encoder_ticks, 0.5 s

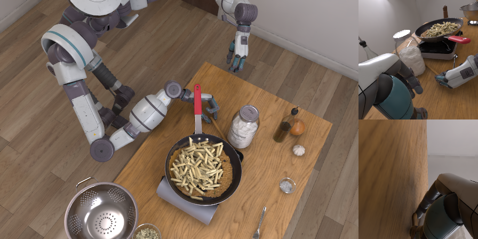R joints 78 28 -54 119 6 -71 -15, 786 2 17, 78 -33 -53, 44 89 9, 8, tips 21 36 153, 24 74 155, 9 55 93. L joints 128 59 -82 98 113 -64 -5, 748 216 189, -15 -22 -96, -69 72 -6, 31, tips 21 -32 153, 30 -83 154, 6 -84 154. Torso joints 353. Camera 1063 -870 1479, -24 45 -86, 85 52 4
2940,2363,1433,3403,2120,1236,1882,8,21,36,153,24,74,155,9,55,93,3510,2723,1118,3159,3337,1321,1995,31,21,-32,153,30,-83,154,6,-84,154,353

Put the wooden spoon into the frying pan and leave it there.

2940,2365,1434,3404,2120,1236,1883,5,21,35,153,24,66,155,9,55,93,3510,2723,1118,3159,3337,1321,1996,31,21,-33,153,30,-84,154,6,-84,154,353
